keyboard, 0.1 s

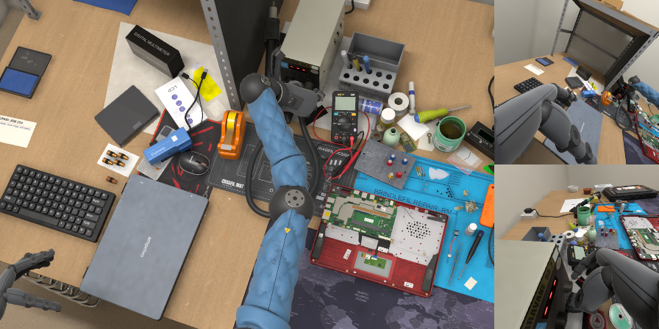R 5 1470 760, 10 79 61, 84 26 -48, 14, tips 17 26 123, 25 68 125, 6 45 64, -13 42 57. L -538 1299 257, 84 52 18, 31 -17 -94, 96, tips 17 13 122, 29 -106 123, 6 -107 125, -18 -107 121. Camera 1561, -9 93 36, 100 10 0

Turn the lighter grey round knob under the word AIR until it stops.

R> a2 r8 s11 z22 thumb 0 -6 1 index 1 6 1 middle 0 -1 1
